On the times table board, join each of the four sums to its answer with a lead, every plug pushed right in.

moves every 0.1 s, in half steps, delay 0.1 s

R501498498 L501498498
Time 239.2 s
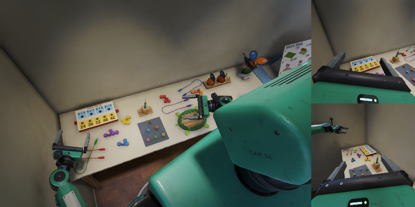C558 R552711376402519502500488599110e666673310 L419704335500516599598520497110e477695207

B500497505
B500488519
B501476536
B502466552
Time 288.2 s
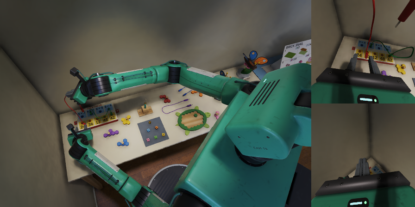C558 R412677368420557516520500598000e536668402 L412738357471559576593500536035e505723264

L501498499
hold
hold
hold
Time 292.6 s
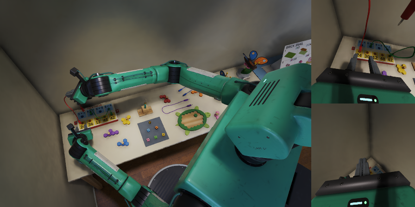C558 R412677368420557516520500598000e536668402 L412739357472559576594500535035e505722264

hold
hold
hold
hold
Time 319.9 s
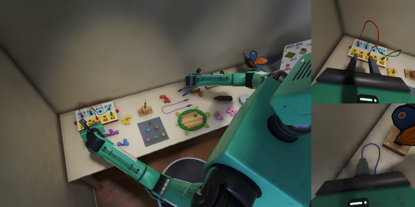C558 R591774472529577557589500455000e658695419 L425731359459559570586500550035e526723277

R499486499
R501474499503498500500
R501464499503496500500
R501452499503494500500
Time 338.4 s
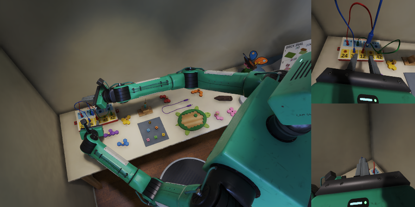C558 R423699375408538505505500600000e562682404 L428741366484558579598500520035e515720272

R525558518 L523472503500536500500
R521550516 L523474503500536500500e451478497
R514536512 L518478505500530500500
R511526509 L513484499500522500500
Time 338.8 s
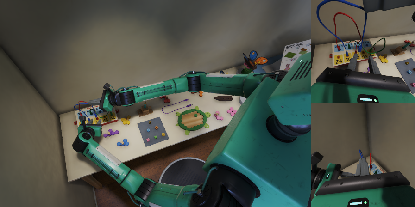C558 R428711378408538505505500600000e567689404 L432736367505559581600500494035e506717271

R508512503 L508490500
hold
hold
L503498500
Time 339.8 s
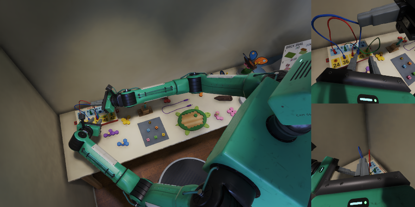C558 R429715380408538505505500600000e569691404 L433734367512559580599500484035e503715271

L503498500
hold
L500502506499500501495
L494512517497500503500
L488524528496500504500
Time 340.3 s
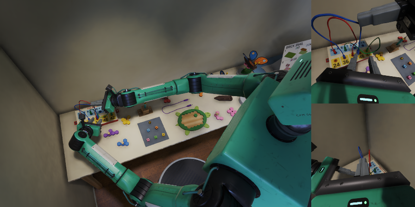C558 R429715379408538505505500600000e569691404 L433734367512559580599500484035e503715271

L486532538496500504500
L490534542496500504500
L496530540
L502524531
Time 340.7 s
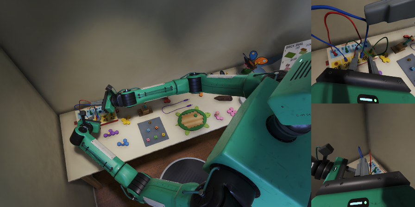C558 R429715380408538505505500600000e569691404 L430741375511562578599502484030e500712277

L505516523
L505508514
L503502506
hold
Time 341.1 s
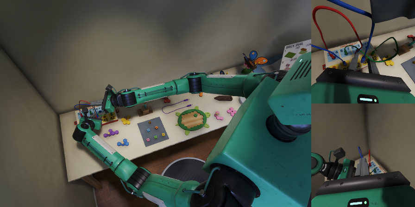C558 R429715379408538505505500600000e569691404 L430745380511562578599503484030e500710281

hold
L501498499499500501470
hold
L503496500
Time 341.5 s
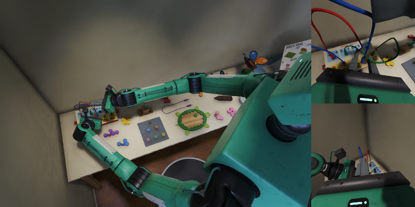C558 R429715380408538505505500600000e569691404 L430746380510562578599503484021e499710281

hold
hold
hold
hold
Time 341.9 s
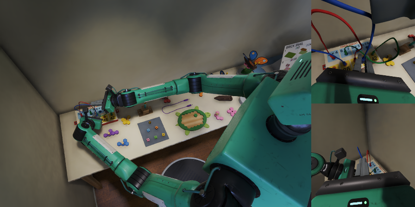C558 R429715380408538505505500600000e569691404 L430746381510562577599503484010e499710281

hold
L503498497
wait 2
L501496499
hold
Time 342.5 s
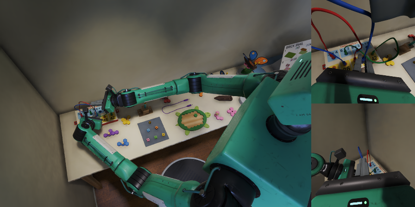C558 R429715380408538505505500600000e569691404 L430746380510562577599503484010e500711281

R503498500500500500522
hold
hold
hold
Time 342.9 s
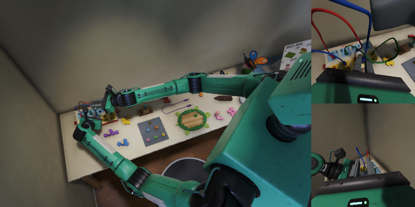C558 R429715380408538505505500600022e569691404 L430745380510562577599503484010e500710281

R504496502 L504498502
R517488506 L515504508503500497500
R535480511 L526512516504500496500
R562470513 L536516535506500495500
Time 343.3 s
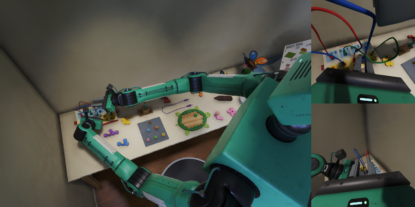C558 R431714381408538505505500600022e570691405 L432746381511561578599502484010e500711281

R582462511 L538514552504500496500
R595458504 L532508566503500497500
R596460497e571510537 L521502571
R582468494 L512504563
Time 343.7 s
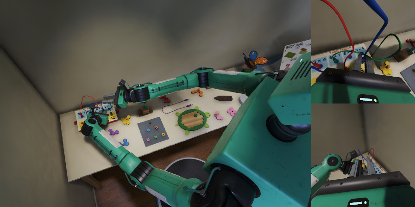C558 R445707382408538505505500600022e582692415 L438749391513559580599500484010e503710288

R560476493 L510510548
R533488494 L505522528
L504528513
L501526501
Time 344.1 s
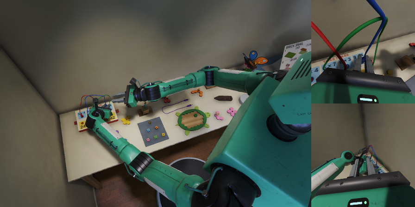C558 R458702381408538505505500600022e592693419 L439753402513559580599500484010e501704296

L501520499
L503510497
hold
hold
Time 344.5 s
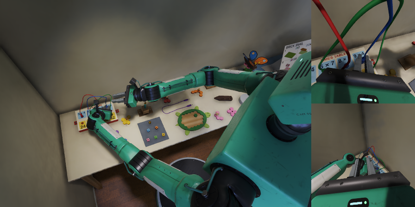C558 R458702381408538505505500600022e592693419 L439757402513559580599500484010e501703298

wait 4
R500498497 L501496499
hold
hold
hold
L502500514
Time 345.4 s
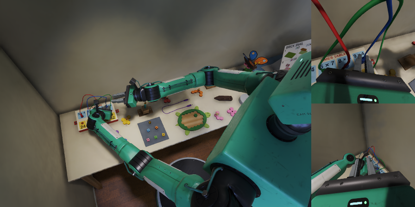C558 R458702381408538505505500600022e592693419 L439757402513559580599500484010e501703298

L503504530
L504506524
L503510509
L502508496
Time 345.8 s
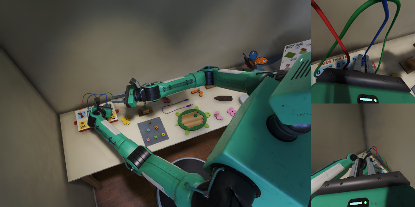C558 R458702381408538505505500600022e592693419 L440758407513559580599500484010e499699302

L502504496
L502506496
L503508497
L503508497
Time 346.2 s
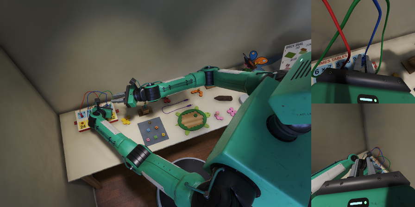C558 R458702381408538505505500600022e592693419 L439760407513559580599500484010e498698303

L503508497
L503508497
hold
hold
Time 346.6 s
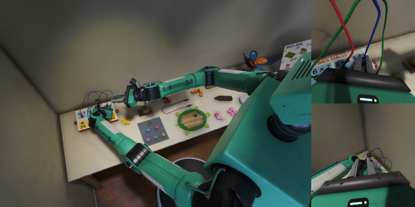C558 R458702381408538505505500600022e592693419 L440762407513559580599500484010e497696304

hold
hold
hold
hold
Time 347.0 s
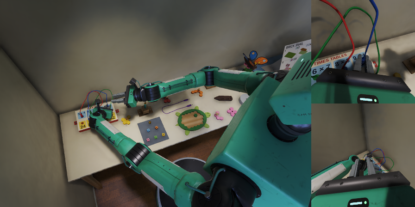C558 R458702381408538505505500600022e592693419 L440762407513559580599500484010e497696304

hold
hold
L502506496501500501500
L503512494503500500500
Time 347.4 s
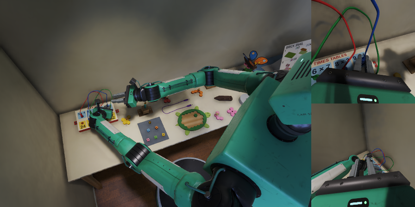C558 R458702381408538505505500600022e592693419 L440762407513559580599500484010e497696304

L506520492
L507524490
L509524492
hold
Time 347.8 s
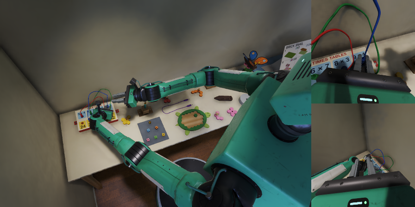C558 R458702381408538505505500600022e592693419 L440764407512557581599501484010e496695305

hold
hold
hold
hold
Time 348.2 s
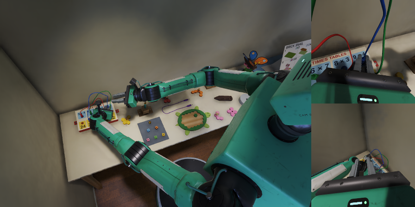C558 R458702381408538505505500600022e591693419 L440764407512557581599501484010e496694305

hold
hold
hold
hold
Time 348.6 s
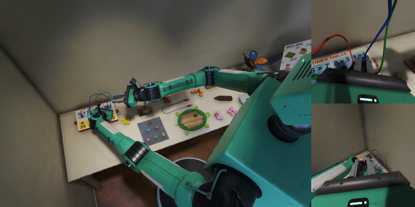C558 R458702381408538505505500600022e591693419 L440764407512557581599501484010e496694305

hold
hold
L506510492
L506504495497500500514
L506502495
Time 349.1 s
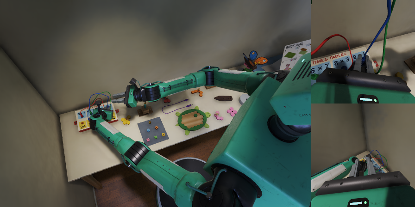C558 R458702381408538505505500600022e591693419 L440764407512557581599501484010e496695305

hold
hold
R506498497 L504496493501500499500
R517500500500498500500 L502490487
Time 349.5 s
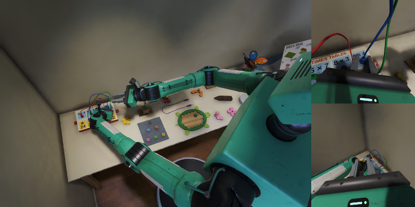C558 R458702381408538505505500600022e591693419 L440765407512558580599501484024e497696304

R531504507500496497500 L499484482
R551506510502494496500 L498476472
R567510516502494493500 L497468465
R584516519500492492500 L496460455
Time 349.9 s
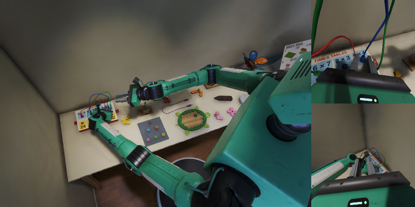C558 R464703383408539503503500600022e597692422 L439763404513558580599500484024e499700301

R597520524502490490500 L493454446
R603526524502488490500 L488450435500498500500e506534442
R601532523500490489500 L482446426501496499511
R598540523500490489500e590468528 L470448421501492499500
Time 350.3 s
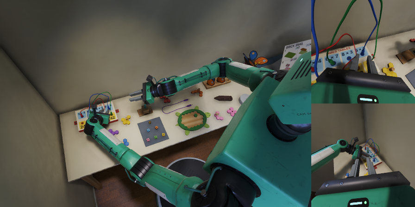C558 R483707388411545497496499600022e614686432 L437754393512558580599500485024e503709290

R596546523502490490500e587468522 L458452424500486500500
R594552524502490490500e584464519 L447456426500480500500
R593554522502490490500e579460516 L440458428500476500500
R591556524502490490500e575460512 L434460427500474500500
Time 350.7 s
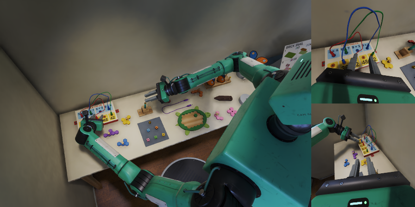C558 R503717393415552492489498599022e633679437 L429744377504558581600500495035e503714278

R589558521502490490500e568462508 L436460429500474500500
R589564521500490489500 L436460426500472500500
R586566521502492490500 L438460429500474500500
R583570521502492490500 L449468441500478500500
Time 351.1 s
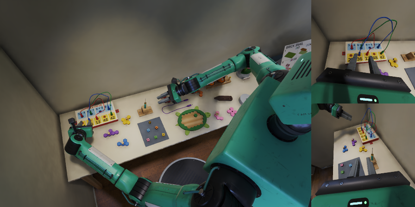C558 R522729398420558486482499598022e649671439 L416735362489558580599500514035e502715271

R580574518500492492500 L463476458500484500500
R576576519500492492500 L481488477
R574574518502492493500
R566566515502492493500
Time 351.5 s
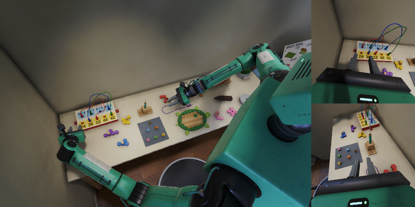C558 R539745402424563482476499597022e658666438 L408730353480559578597500525035e500714267

R556556513502494493500 L501498499
R541540508500496494500
R530528505
R516516502501498499500
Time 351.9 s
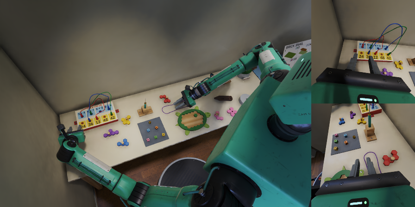C558 R551757405428566479472500596022e661663438 L408730353480559578597500525035e500714267

hold
R500498497
hold
hold
hold
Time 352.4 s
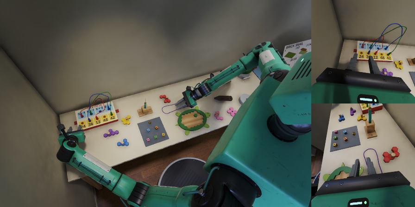C558 R553759406429567479471500596022e661663438 L408730353480559578597500525035e500714267

R486506494500498500500
R472516491500496500500
R458526485500494500500
R452532485500494500500
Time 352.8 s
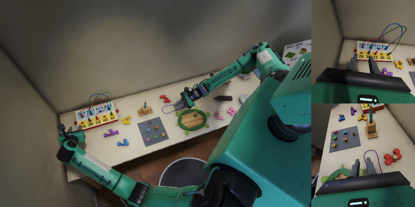C558 R549761405429567477469500595022e658665439 L408730353480559578597500525035e500714267

R458536485500494500500
R472536488
R486530494
R496526496501500499500
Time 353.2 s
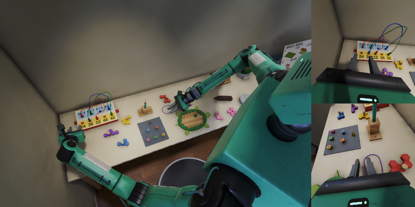C558 R541769402430567474466500594022e647671439 L407731353480559578597500525035e500714267

R500520497
R500516497
R500512500
R500508500
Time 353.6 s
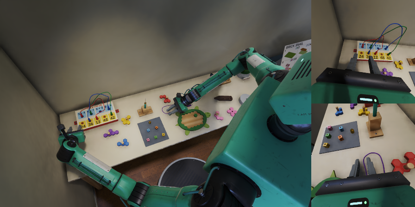C558 R540774402430567475466500594022e645674438 L408730353480559578597500525035e500714267

hold
hold
R500504497
R500508497
R500510497
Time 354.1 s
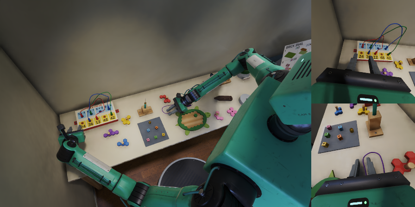C558 R540774402430567475466500594022e645675437 L408730353480559578597500525035e500714267

hold
hold
R500504497
R500500497501500499478
hold
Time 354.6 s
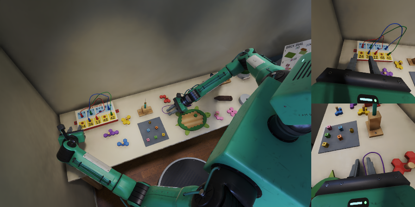C558 R540774402430567474466500594022e645675437 L408731353480559578597500525035e500714267

hold
hold
hold
R500494500
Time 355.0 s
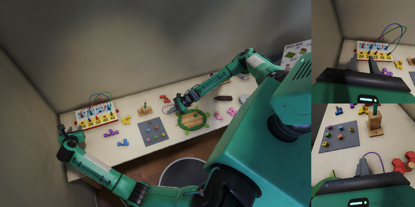C558 R541774402430567474466500594000e645675438 L408730353480559578597500525035e500714267

R500488500
R500478497
R502466496
R503456497
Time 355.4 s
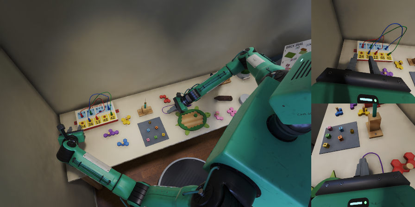C558 R540772402430567475466500594000e645674438 L407731353480559578597500525035e500714267

R501446499499502501500
R500432497
R501422499
R500410497501502501500
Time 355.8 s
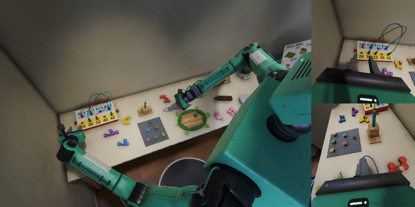C558 R540761402430566475467500594000e648667441 L408730353480559578597500525035e500714267

R500402497
R502396496499502501500
R501390499499502501500
R501388499500504503500
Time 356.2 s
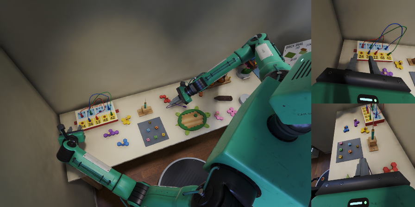C558 R540741402429566476468500595000e652653444 L408730353480559578597500525035e500714267

R500388497
R502388496499502501500
R500388497499502501500
R500388497500502503500
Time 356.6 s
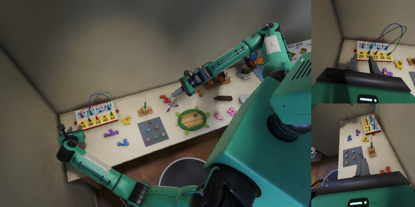C558 R541721403428565478470500595000e657639446 L408730353480559578597500525035e500714267

R500388497500502503500
R500388497500504503500
R500388497
R499390496499502501500
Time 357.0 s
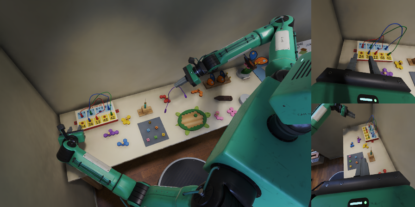C558 R541695403426564479473500596000e664628444 L408730353480559579597500525035e500714267

R496390496499502501500
R489402494
R479410492500502503500
R468422489500504503500
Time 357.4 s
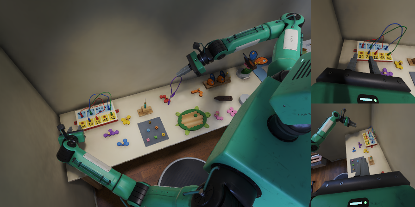C558 R540673402425563480474500597000e668624442 L408730353480559578597500525035e500714267

R458432485
R445442483500504500500
R435454481 L500498497
R424466478500502503500e406456520
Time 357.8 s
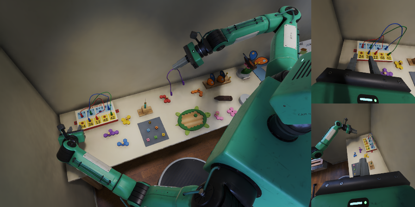C558 R531658400424563482477500597000e659618445 L408730353480559578597500525035e500714267

R416476475500502503500
R407486472501504501500
R399494469500504500500
R396498469
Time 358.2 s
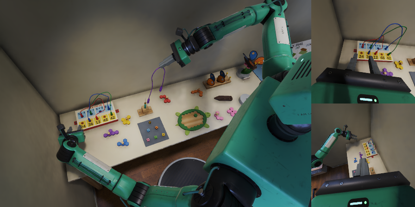C558 R513653396423562483479500598000e637609448 L408730353480559578597500525035e500714267

R395498470501502501500
R396496472501504501500
R395496470
R395498470499504501500e388492471
